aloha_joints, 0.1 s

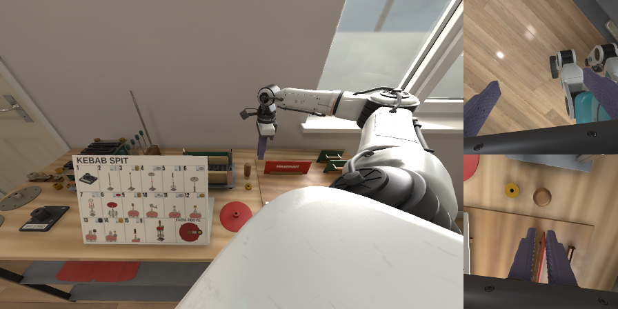R joints 41 94 -45 93 -87 86 -38, 355 -573 140, 0 -1 -100, 61 -79 1, 17. L joints 12 127 26 129 -37 92 -135, 248 279 365, 0 0 -100, 0 -100 0, 128. Torso joints 338. Base. Head -52 38. Camera 123 -68 560, 49 -62 -61, -79 -61 0
[0.208, 2.225, 0.453, 2.250, -0.654, 1.604, -2.358, 1.00, 0.717, 1.647, -0.786, 1.627, -1.524, 1.497, -0.659, 0.13, 0.338, 0.000, 0.000, 0.000, -0.909, 0.658]

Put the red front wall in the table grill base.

[0.208, 2.225, 0.453, 2.251, -0.654, 1.604, -2.357, 1.00, 0.674, 1.847, -0.921, 1.687, -1.379, 1.324, -0.767, 0.13, 0.338, 0.000, 0.000, 0.000, -0.909, 0.658]
